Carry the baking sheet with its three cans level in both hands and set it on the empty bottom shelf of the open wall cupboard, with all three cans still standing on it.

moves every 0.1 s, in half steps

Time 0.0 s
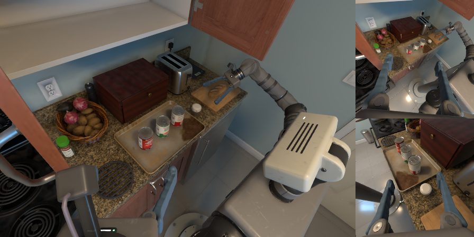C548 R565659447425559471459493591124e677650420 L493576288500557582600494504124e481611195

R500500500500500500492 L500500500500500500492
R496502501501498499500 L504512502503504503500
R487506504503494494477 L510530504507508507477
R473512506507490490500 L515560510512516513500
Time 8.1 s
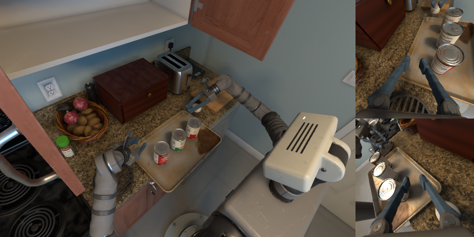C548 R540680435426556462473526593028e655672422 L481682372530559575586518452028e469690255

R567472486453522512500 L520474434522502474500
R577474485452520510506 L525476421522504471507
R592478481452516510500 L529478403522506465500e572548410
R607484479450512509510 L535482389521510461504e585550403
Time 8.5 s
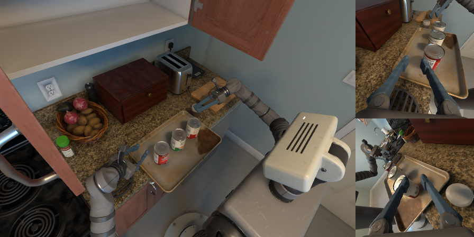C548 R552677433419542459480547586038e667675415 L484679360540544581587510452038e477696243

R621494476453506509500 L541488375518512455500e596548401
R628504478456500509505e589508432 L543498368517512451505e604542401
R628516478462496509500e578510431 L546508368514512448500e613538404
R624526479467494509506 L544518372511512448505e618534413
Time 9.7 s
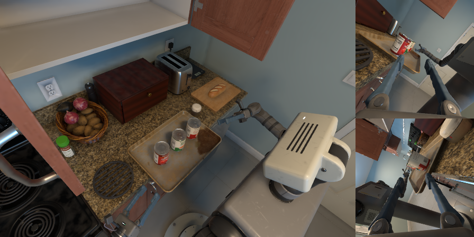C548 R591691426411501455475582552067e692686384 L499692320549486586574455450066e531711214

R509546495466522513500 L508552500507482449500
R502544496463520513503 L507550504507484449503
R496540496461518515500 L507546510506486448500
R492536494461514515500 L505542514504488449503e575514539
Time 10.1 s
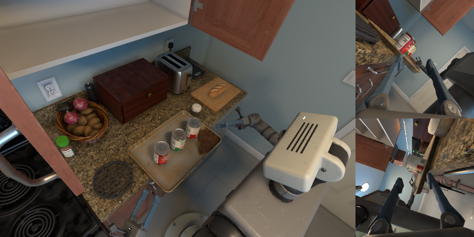C548 R592697425407487466474589538070e690694374 L500699321535471589564438454073e546714218

R489534491463510516500 L505538517503494448500
R486532491463508516504 L505532520504498446500
R483526488463504519500 L504526521504502446500
R480522488463500519500 L504522521506506448500
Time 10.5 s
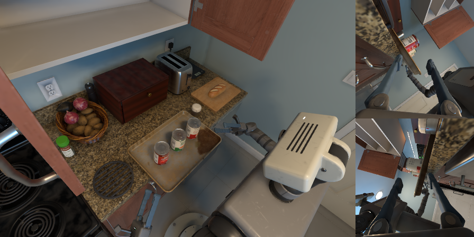C548 R590702424408473473467592521074e686701368 L501704324524461589545423454073e555715223

R481518485464496520500 L504516521506512448500
R481516485466492519500 L505512520507516449503
R481512485467488520500 L505508520506518451500
R481510485470486520500 L505504520507522452500
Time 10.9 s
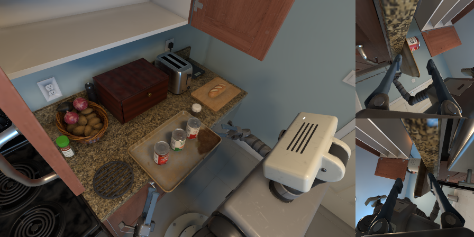C548 R587704421412458476456590503074e680706365 L501706327519452585519416448076e557717228

R481506485471484522500 L505500517507522455500
R483504485474484522500 L504498516507524458500
R485502487478486518500 L504496513505520465500
R489502488484488515500 L504496510505518473500e498506518
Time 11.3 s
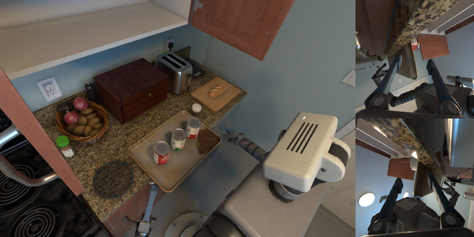C548 R584705419420446476447584487074e674710366 L502706329518445581494417445076e557718231

hold
hold
R499500499499498501500
hold
hold
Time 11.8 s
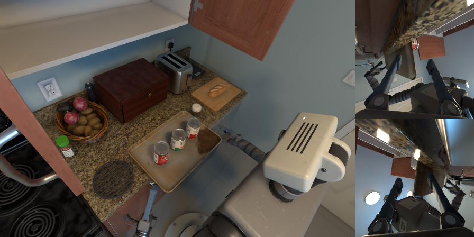C548 R584705418422443475445582483074e671711366 L502705330518443580488418444076e557719233

R486496497500502500496 L504496516500498500494
R472492491500504500488 L509492530500496500487
R457488486 L513488546500494500500
R448488483500504500484 L516488551500494500482
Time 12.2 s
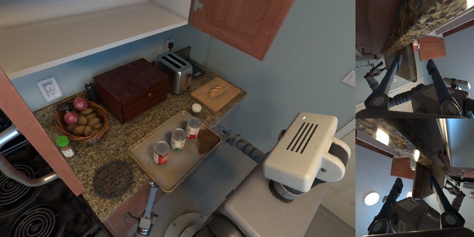C548 R580704417422443476445582484074e670712365 L503704333517443580489418444076e558719235

R449490485500504500500 L511488550
R458490488 L510490543
R472494494 L506494530500498500500
R485496495
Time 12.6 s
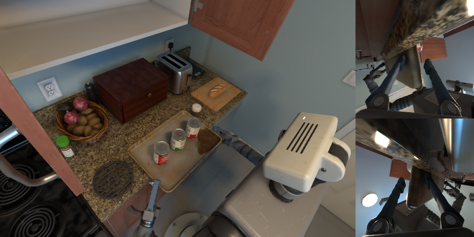C548 R574703415421442477445582485058e667714363 L505703340515443580490418443058e560720239

hold
R499500499499500499460 L499500501499500499460
R500500500499500499460 L500500500499500499460
R500500500500500500460 L500500500500500500460
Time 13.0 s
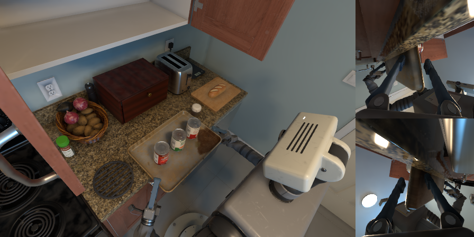C548 R573703415421443478445582484052e667714363 L505703341515443581490418444053e560720240

R501498501500500500460 L500498497501500499460
R501492501500500503490 L500492497503500500490
R501490501500500506490 L500490497506500500490
R500488500500500508490 L500488500508500500490
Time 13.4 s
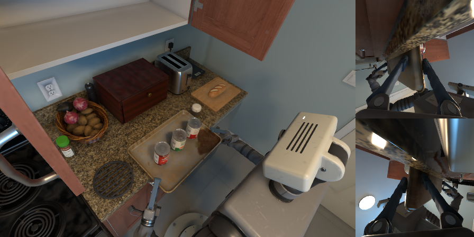C548 R573704415419446477448584485040e669713363 L505704341515446583490416447041e560720238

R501484499500500508490 L500484500508500500490
R501478499500500511490 L500478500510500502490
R503468497e488508490 L503468497
R503462497500500511500 L504462496
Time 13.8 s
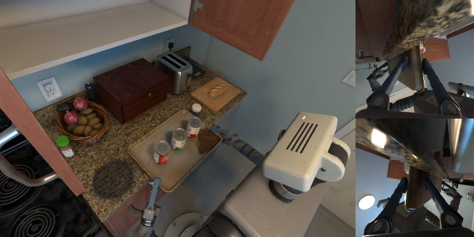C548 R573702415419446477448584485040e669713363 L505702341516446583490416447041e560720238

R503456497 L503458497511500500500
R503460497 L503460497
R503470497
hold
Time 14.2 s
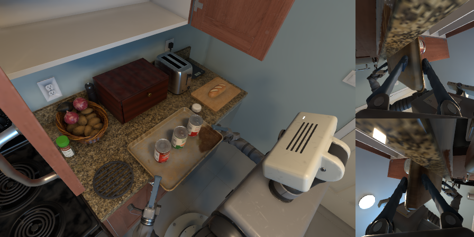C548 R573697415420446476447584486040e670713362 L506697341516445582491416446041e561719237

hold
R499492499498500510500
hold
hold
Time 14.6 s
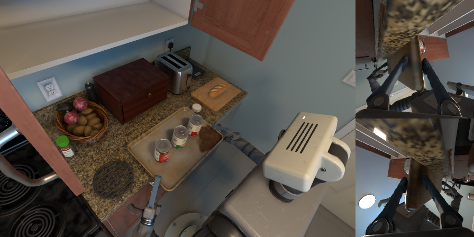C548 R573697415420445476447584486040e670713362 L506697341516445582491416446041e561719237

E500498
R501494499 L503492500511500497500 E500484
R501494499497500511500 L503492500514500498500 E500462
R501494499497500514500 E501447
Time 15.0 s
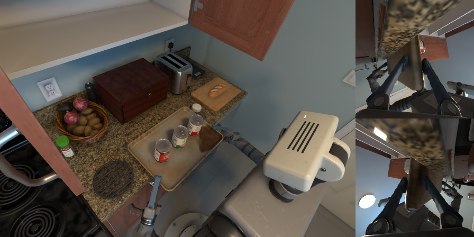C548 R573697415420445476447583486040e670713362 L506697340516445582491417445041e561719237

L500492500514500498500 E501450
L500492500514500498500
hold
L501492501513500496500
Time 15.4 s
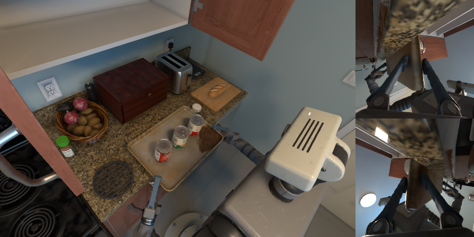C548 R573697415421444477445582486040e669713362 L506697340516443581491418444041e561719238

R499494499497500508500
hold
hold
hold
R499476496 L501474499
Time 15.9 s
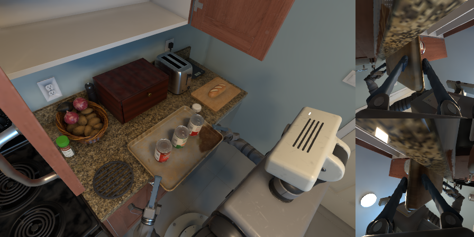C548 R573697415421443477445582486040e669714362 L506697341515443581491418444041e561719238

R499456496 L500456497e507500504
R499430493496500507500 L500428497511502498500e510498505
R499410490 L499408496e511498506
R496388490496502507500 L496386496511502498500e510500510
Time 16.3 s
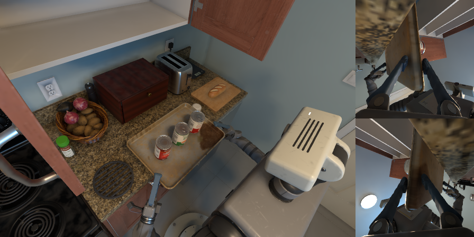C548 R573687414420444477446583486040e671713361 L505688340515443581490418444041e562719237

R493370487 L493370493e504502516
R488356490 L486356494e494508522
R480348491 L480348497511500498500e479512531
R468348498 L469346502e455518543
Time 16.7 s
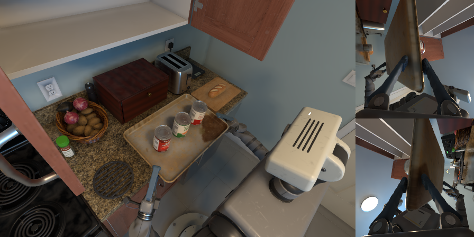C548 R571667413420444478446583485040e674711361 L503667339516444581489417445041e559720237

R456350506 L457348510e432524553
R440356515 L441356520e405524568
R427364525 L430362528e385522579
R417370529 L420368534e370514587
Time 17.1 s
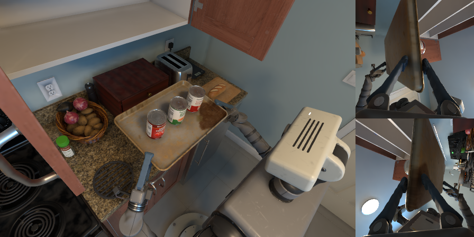C548 R562647416420444478446583485040e671710371 L494647342517443581488418445040e544723243

R411372531 L414372534e362504589
R413370527 L414370531e359492586
R415368520 L416366524e359480584
R422362510 L425360516e362468575
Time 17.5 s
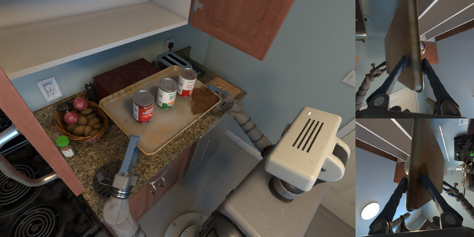C548 R549628421420444478446583485039e661706389 L481629347517443581488418445040e520722252

R431356502 L432356506e365458570
R444350493 L445350500e371448561
R455346487 L456346492e375440557
R468344483 L468342489e380430553
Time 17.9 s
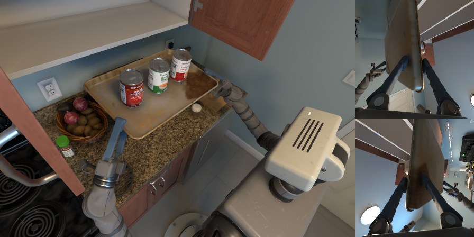C548 R540607421420444478446583485039e654695405 L472607347517443581487418445040e498713258

R477344481 L478342488e385422550
R486350483 L486348488e394418551
R491358484 L493356490e404416550
R492368491 L494368497e416418551
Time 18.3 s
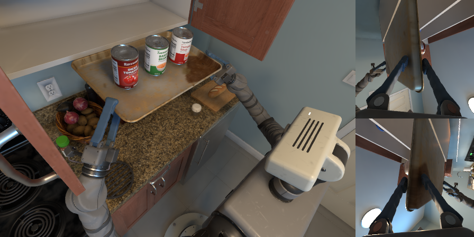C548 R538586419420444478446583485039e652679419 L470586345517444581487417445040e479700262

R487380501 L491380505e429420553
R471404519 L474404525e446432559
R452432537 L455432543e463446563
R433460555 L436460560e480464566
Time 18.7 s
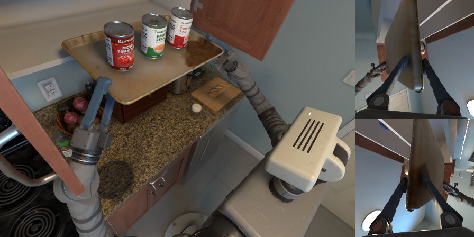C548 R534573422420444477446583485039e649666426 L466573348517443580488418445040e469689267

R420480567 L423480573e491474569
R410492577 L410492582e496478575
R401498585 L401498590e499476581
R393500593496502507500 L394500597510494496500e500470588
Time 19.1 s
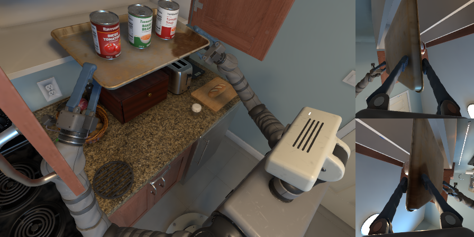C548 R521573434420444477446583485039e635665429 L453573360518443580488418444040e466684275

R390500596 L392500599e500464591
R395500590 L397498595e502460589
R404500582 L404498588e503460585
R417500570 L420498575e505464575
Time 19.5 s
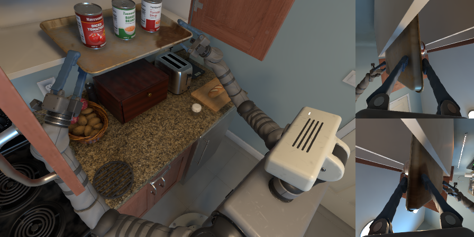C548 R506574448420445477447583485039e617662429 L438574374517443581487418445040e465677285

R432500556 L435500562e507470565
R451506538 L453506544e513486551
R468510522 L471510527e514498539
L485508514e516506529
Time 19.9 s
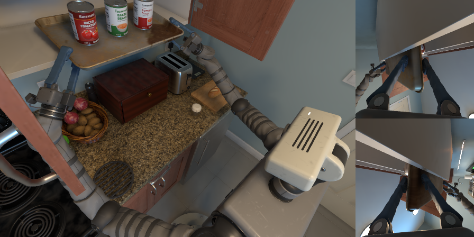C548 R499576455420444478447583484039e607659428 L431576381517443581487418445040e464673291

R493500501 Le515508524
Le513506523
Le512504522
Le512504522
Le512504522
Le512504522
Le512504522
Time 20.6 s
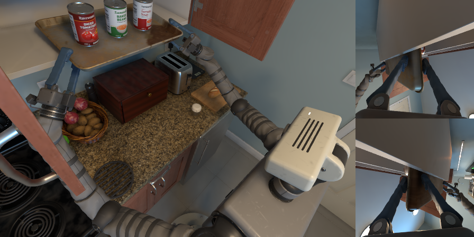C548 R498577455420444478447583484039e607659428 L430577381517443580487418444040e465674291

R499494496500502503527 L500494500500496500526e512504522
hold
R499492496 L500492500
hold
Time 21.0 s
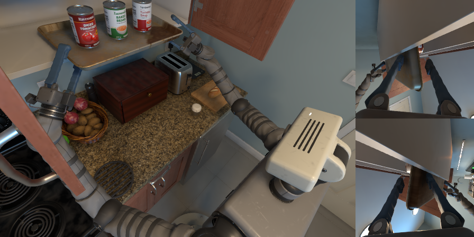C548 R499576454420444478447583484066e607659428 L431576381516444581488417445066e465673292

hold
hold
R503500500 L500502497
R513500490 L510502488
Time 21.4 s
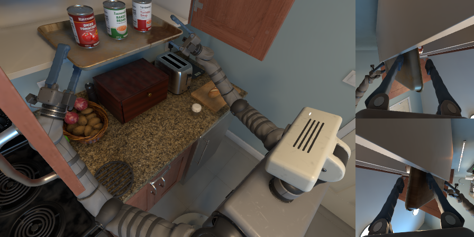C548 R498576454420443479446582484066e606660427 L431576381515443581488418444066e466674294

R528500477 L526502475
R548502458 L545500455
R564504442500498500500 L563502441501502501500
R577504430501496501500 L576504429501504501500
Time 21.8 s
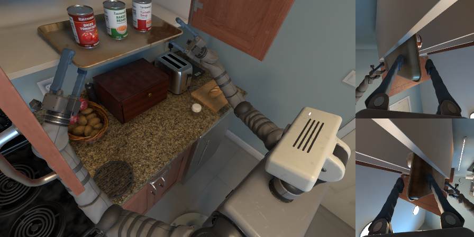C548 R505576448420443479446582484066e613663428 L437576375515443581488418444066e467678289

R582504420501494501500 L584504426501506501500e513548449
R573504414501494501500 L588504433e515544455
R558504413501494501460 L591504447501504501460
R531502424501496501460 L579502475501504501460
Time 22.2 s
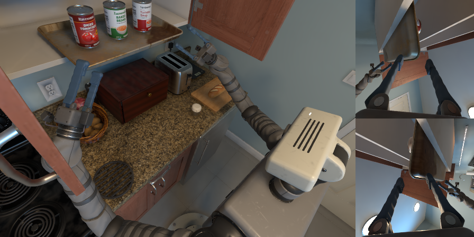C548 R516577436421443477445582483066e626668427 L450577365517443580487418444066e469685282

R505502438501496501460 L562500499501502501460
R493500460501498501460 L539500510501502501460
R492502477501498501460 L521500511501502501460
R496500490500500500474 L510500505499502501474
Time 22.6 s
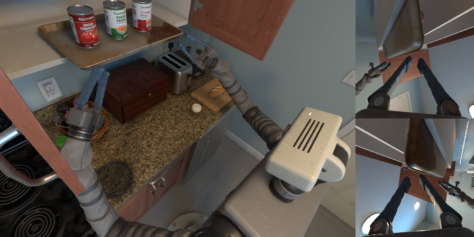C548 R516577429422443476445582483024e627669427 L457577365518442580487418444005e470687281

L503500503
hold
L500500500500500500500
hold
hold
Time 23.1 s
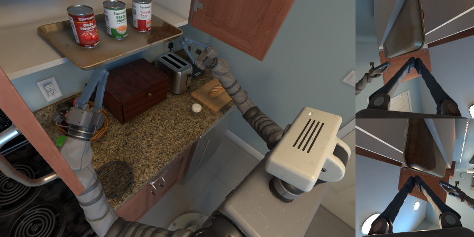C548 R516577429422443476445582483000e628669427 L457577366518443580487418444000e470687281

hold
R490500510 L490500510
R481500518 L481500518
R475500523 L475500523
R475500523 L475500523
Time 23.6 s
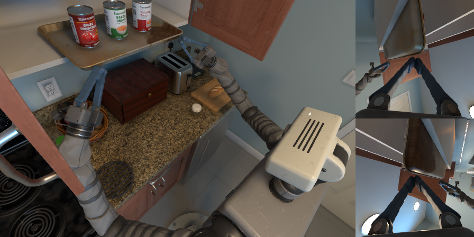C548 R514577431422443476445582483000e625669427 L455577368518443580487418444000e470686283

R478500521 L478500521
R478502521 L478500521
R477502522500500500500 L477502522
R471500527 L471500527
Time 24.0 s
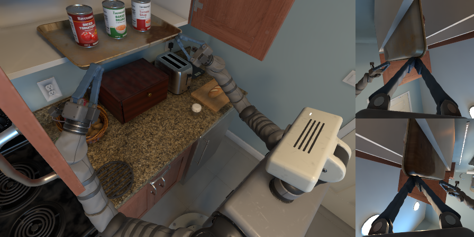C548 R511577434422443476445582483000e621668427 L452577370519443580487418444000e469685285

R464500534 L464500534
R456498541 L455500543
R448500549 L446500548
R440500553 L442500552
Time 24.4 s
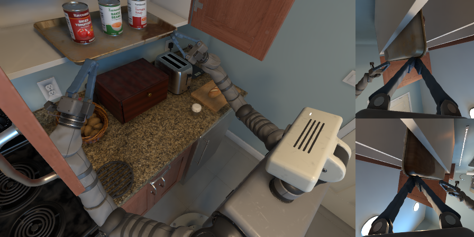C548 R505577439422443476445582483000e615666427 L446577376519443580487418444000e469682289

R443500551 L443500551
R449500545 L451500547e497468538
R461500537 L461500537
R470500526 L472500529
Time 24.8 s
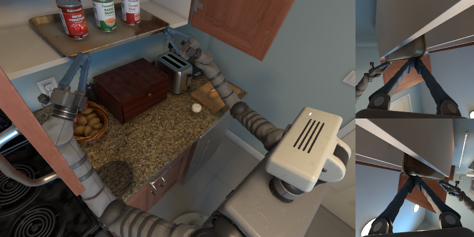C548 R497577446422443475445582483000e606663426 L438577383519443580487418444000e468677294

R481500518 L481500518
hold
hold
hold
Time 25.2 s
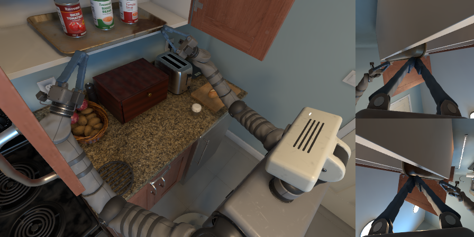C548 R495577449422443476445582483000e604661426 L436577385519443580487418444000e468675296

hold
R513502488500500500510 L513502488500500500510
R530506474500500500533 L528506471500500500533
R556518458 L547516448
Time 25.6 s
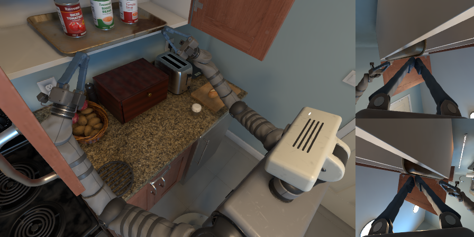C548 R497578447422443476445582483010e605662426 L438578383518443580487418444002e468677295

R575530448500500500540 L557530430500500500540
R584550449500500500540 L557550421500500500540e527576436
R588566453500498500540 L553566417500500500540e537582432
R582578461500498500540 L545580422500502500540
